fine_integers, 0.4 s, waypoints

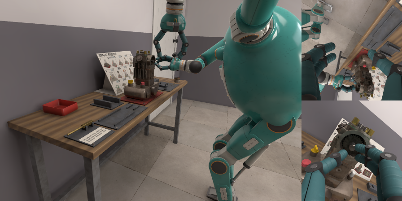R 523 -19 918, 100 1 3, -1 -80 60, 14, tips 0 -17 145, 12 14 146, -12 14 146. L 327 326 1002, 11 -24 -97, 91 42 0, 63, tips 0 41 145, 12 -39 147, -12 -39 147. Base. Camera 82 1025 1063, 39 -86 -33, -90 -43 4
52282,-1881,91767,18232,6203,18844,1396,0,-1709,14483,1152,1393,14590,-1151,1401,14598,32664,32572,100247,15672,24530,-2052,6279,0,4062,14547,1151,-3943,14666,-1151,-3911,14659,0,0,0

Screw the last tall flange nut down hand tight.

55275,-1734,91751,18241,6114,18933,1619,0,-1672,14563,1151,1586,14642,-1152,1601,14650,32677,32552,100273,15672,24529,-2050,6325,0,4072,14548,1151,-4004,14668,-1152,-3931,14660,17,-11,0
